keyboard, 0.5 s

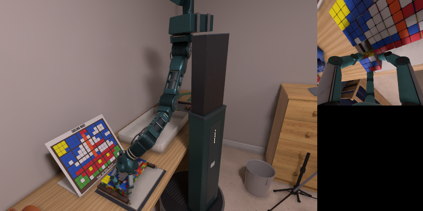R -191 597 524, -19 96 -19, 98 19 -1, 45, tips 0 -30 152, 26 15 152, -27 16 152. Base. Camera 1443, -3 38 93, 100 7 0

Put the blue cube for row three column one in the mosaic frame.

> a1 f14 s1 z2 thumb 0 -12 4 index 14 8 5 middle -16 14 7
